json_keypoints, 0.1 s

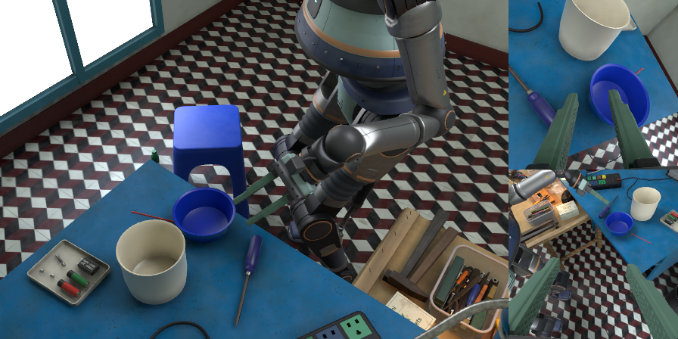R 433 -44 401, -21 74 -64, 98 15 -15, 80. L 367 422 112, 78 3 -63, 40 -79 46, 36. Camera 477 1039 861, -14 -69 -71, -98 17 2
{"right": {"points": [458.1, -132.9, 478.6, 384.3, -51.9, 408.7, 482.1, -37.0, 394.1]}, "left": {"points": [273.7, 418.7, 187.9, 378.2, 399.6, 125.5, 355.7, 444.0, 99.4]}}

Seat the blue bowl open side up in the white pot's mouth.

{"right": {"points": [458.3, -132.8, 478.5, 384.5, -51.8, 408.6, 482.3, -36.9, 394.0]}, "left": {"points": [291.9, 416.1, 167.1, 396.5, 397.6, 104.7, 373.6, 441.8, 78.5]}}
